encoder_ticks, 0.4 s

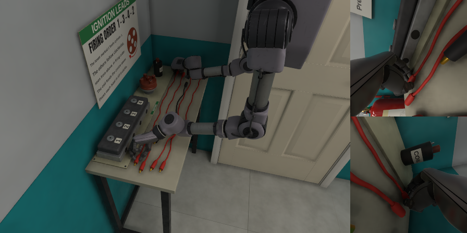R joints 2 3 66 -58 -28 32, 516 -379 816, 16 -59 -79, 98 5 17, 9, tips 13 34 124, 21 58 125, 5 57 125, -11 40 60, -27 38 55. L joints -11 -5 79 -69 -38 40, 421 328 816, 6 59 -80, -98 -11 -16, 9, tips 13 -34 124, 21 -59 126, 5 -57 125, -11 -41 60, -27 -38 55. Torso joints 573. Base. Camera 36 864 1647, 27 -68 -68, -93 -38 1
2076,2086,2796,1384,1725,2412,9,13,34,124,21,58,125,5,57,125,-11,40,60,-27,38,55,1927,1989,2949,1266,1611,2498,9,13,-34,124,21,-59,126,5,-57,125,-11,-41,60,-27,-38,55,573,0,0,2048

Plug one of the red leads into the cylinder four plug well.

2071,2077,2832,1435,1701,2358,0,19,63,112,21,42,119,5,44,118,-11,41,57,-27,39,51,1922,1977,2978,1292,1602,2459,0,18,-61,112,21,-42,119,5,-42,118,-12,-42,56,-27,-39,51,573,0,0,2048
